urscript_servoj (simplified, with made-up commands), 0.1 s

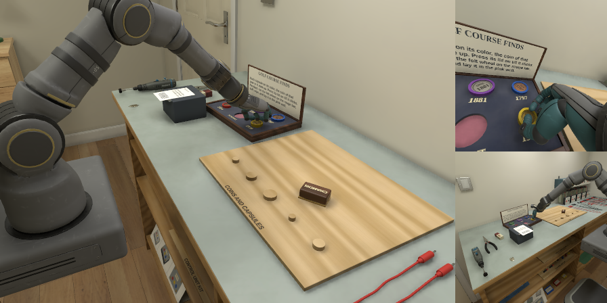R joints -12 42 14 89 103 -25 -54, 620 196 32, 23 36 -90, 84 -54 0, 3, tips 15 27 89, 16 49 90, 5 37 62. Torso joints 527. Base. Camera 147 -594 456, 37 78 -50, 90 -43 0
servoj([-0.2050, 0.7363, 0.2508, 1.5589, 1.7949, -0.4393, -0.9423])
rq_move(246)
set_thumb([0.015, 0.027, 0.089])
set_index([0.016, 0.049, 0.090])
set_middle([0.005, 0.037, 0.062])
set_torso([0.527])
set_base([0.000, 0.000, 0.0000])

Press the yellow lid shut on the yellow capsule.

servoj([-0.2145, 0.7495, 0.2373, 1.5585, 1.7717, -0.4300, -0.9132])
set_thumb([0.015, 0.027, 0.090])
set_index([0.015, 0.051, 0.091])
set_base([0.000, 0.000, 0.0001])
